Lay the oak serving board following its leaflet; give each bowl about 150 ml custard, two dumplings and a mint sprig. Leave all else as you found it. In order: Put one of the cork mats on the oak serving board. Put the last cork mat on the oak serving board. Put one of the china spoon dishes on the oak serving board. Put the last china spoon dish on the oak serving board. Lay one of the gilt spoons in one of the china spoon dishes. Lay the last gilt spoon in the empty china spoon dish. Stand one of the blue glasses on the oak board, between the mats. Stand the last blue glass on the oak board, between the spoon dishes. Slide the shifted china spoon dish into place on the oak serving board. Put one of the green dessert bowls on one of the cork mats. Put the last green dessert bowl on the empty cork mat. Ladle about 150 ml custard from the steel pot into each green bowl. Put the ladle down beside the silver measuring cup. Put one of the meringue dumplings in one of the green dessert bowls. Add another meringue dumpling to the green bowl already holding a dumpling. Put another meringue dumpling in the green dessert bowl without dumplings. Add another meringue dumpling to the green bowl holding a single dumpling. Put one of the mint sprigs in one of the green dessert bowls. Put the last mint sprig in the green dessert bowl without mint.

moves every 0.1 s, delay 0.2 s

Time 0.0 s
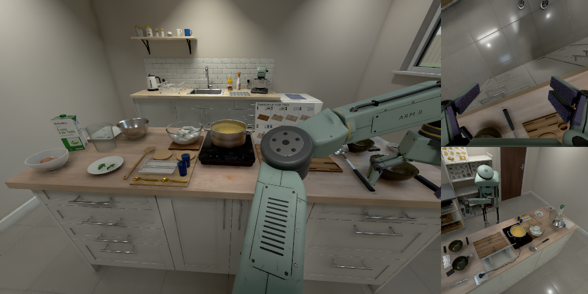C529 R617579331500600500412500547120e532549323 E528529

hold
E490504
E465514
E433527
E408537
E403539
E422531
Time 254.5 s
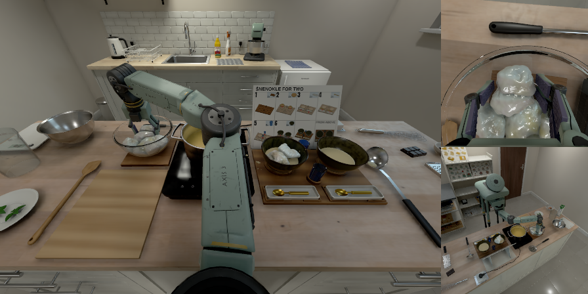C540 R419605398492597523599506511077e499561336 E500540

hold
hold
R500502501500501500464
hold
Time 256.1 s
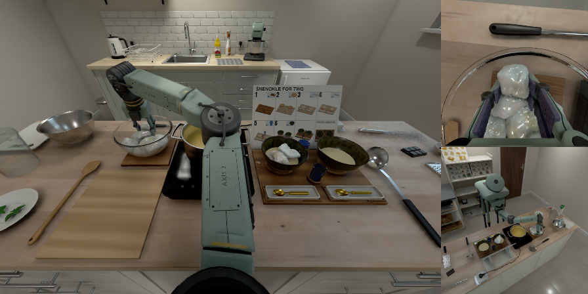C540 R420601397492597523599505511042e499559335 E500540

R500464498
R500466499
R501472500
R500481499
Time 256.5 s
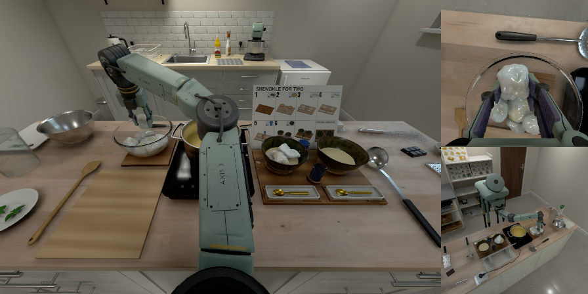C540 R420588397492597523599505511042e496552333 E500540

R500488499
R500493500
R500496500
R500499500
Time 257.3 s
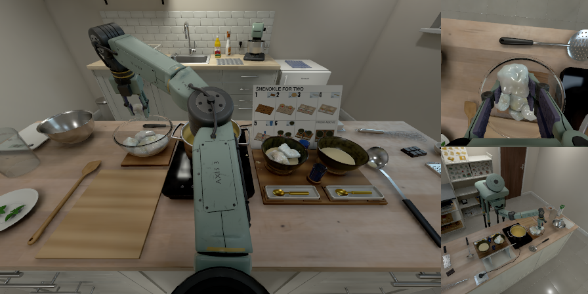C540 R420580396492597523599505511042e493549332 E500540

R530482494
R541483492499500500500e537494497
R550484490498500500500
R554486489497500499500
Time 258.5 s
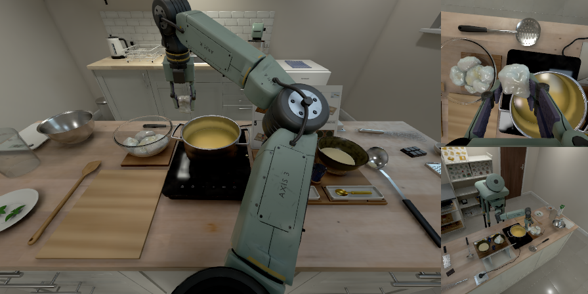C540 R473567385494598518599504510042e540545318 E500540

R556500488497500499500
R557502488497500499500
R558503488496500499500
R557503488496500498500
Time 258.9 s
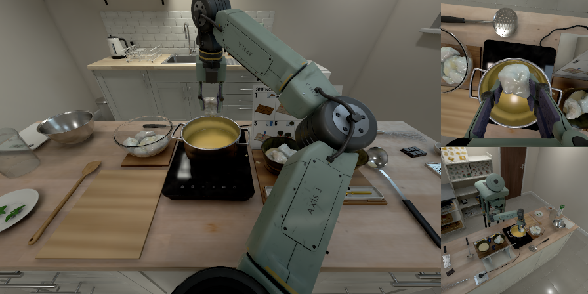C540 R497566380495599515599504510042e555548309 E500540

R555504488e525502473
R557506487498500499500e524498469
R557507487497500499500e521500472
R556508488497500499500
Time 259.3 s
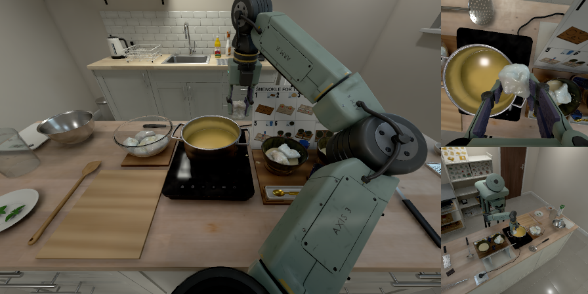C540 R520568375496599511599503510042e565549298 E500540

R556510488497500499500e517501474
R554510488497500499500e513496473
R556509487
R554510488498500498500
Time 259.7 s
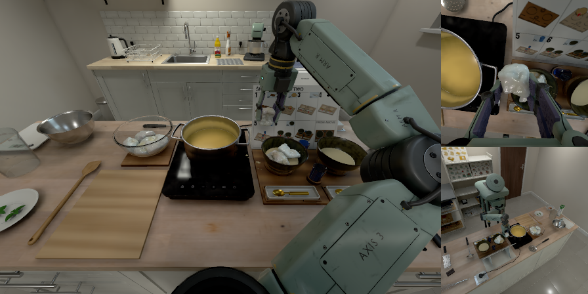C540 R543572369497600507599502510042e572549287 E500540

R557511488
R556511488498500499500
R555511488498500499500e506499485
R555511488497500499500e503495486
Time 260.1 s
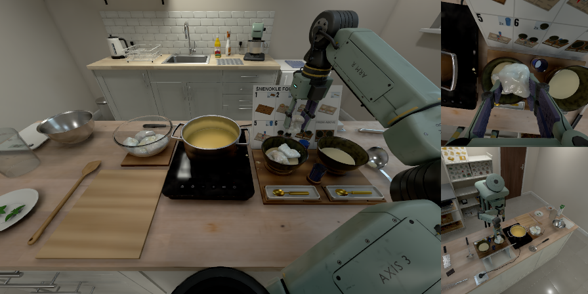C540 R566575364498600504599501510042e577552279 E500540

R551510489e503498490
R546511490499500498500
R538511492499500498500
R530510493
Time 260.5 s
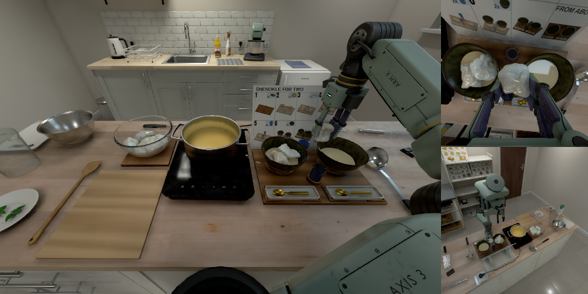C540 R588580359498600501599501510042e579552275 E500540

R520510496
R512513497
R505518499
R502524500
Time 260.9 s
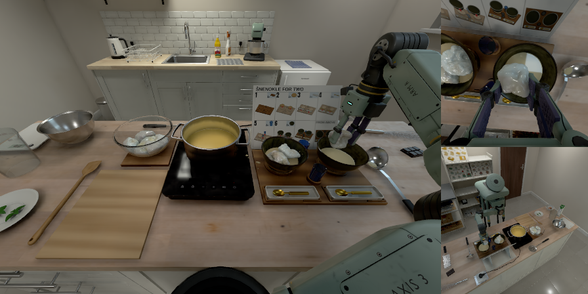C540 R600585357500600500599500511042e580555274 E500540

R500526500
R500525500
R500520500
R500515500
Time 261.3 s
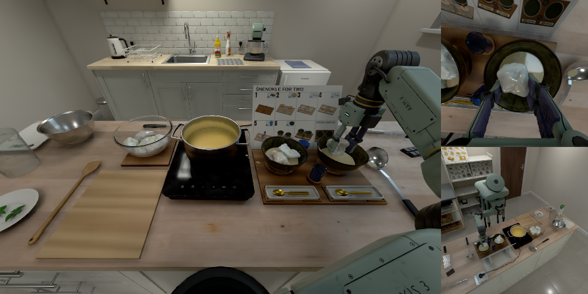C540 R600594357500600500599500510042e582560272 E500540

R500510500
R499506500
hold
hold
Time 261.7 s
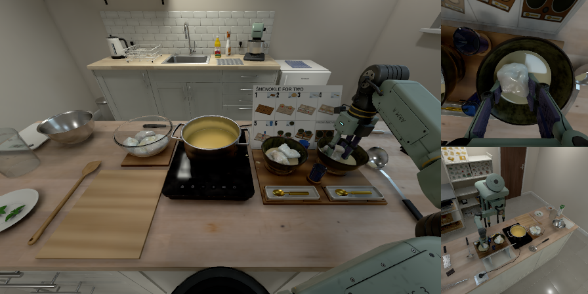C540 R600600357500600500599500510042e583562271 E500540

hold
R500500500500500500518
hold
hold
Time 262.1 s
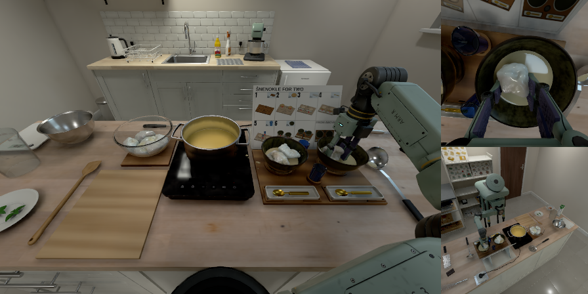C540 R600600357500600500599500510042e583562271 E500540

hold
hold
hold
R500495500
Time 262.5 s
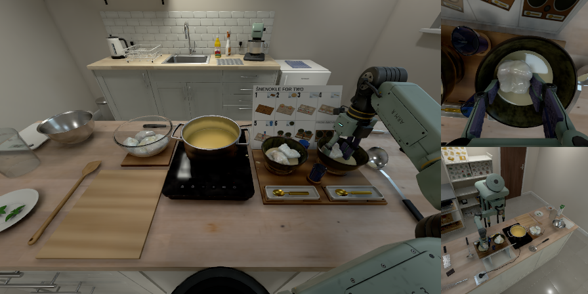C540 R600600357500600500599500510060e583562271 E500540

R500486500
R500479500
R500479500
R501482500
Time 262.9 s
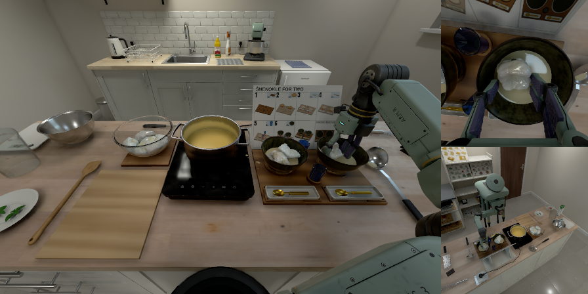C540 R600597357500600500599500510060e583560272 E500540

R500487500
R500491500
R500495500
R500498500
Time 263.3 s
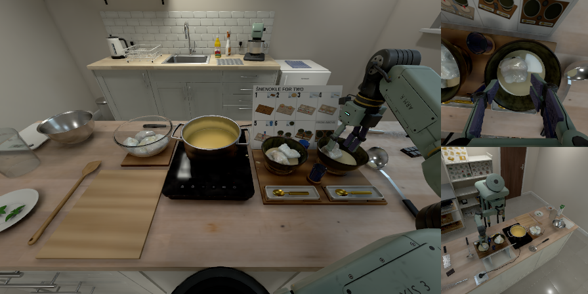C540 R600590357500600500599500510060e581557273 E500540

hold
hold
hold
R491494502500500500540
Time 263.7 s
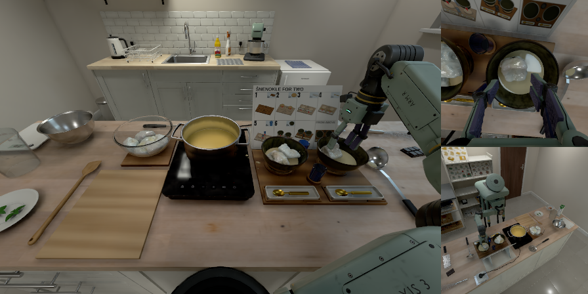C540 R600589357500600500599500510060e581556273 E500540

R480488504500500500540
R463485507501499500540
R453488509502498501540
R445490510503496501539
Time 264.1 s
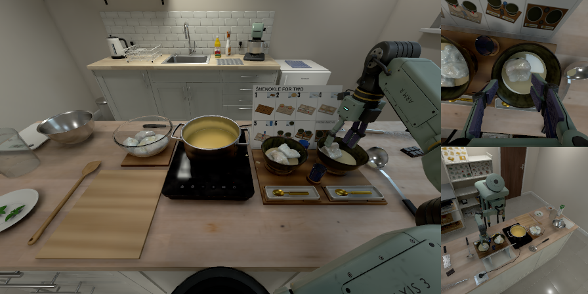C540 R595586358500600500599500510069e580554273 E500540

R442491511503496502500
R442491511503496502500
R442491511503496502500
R441492511504495502500
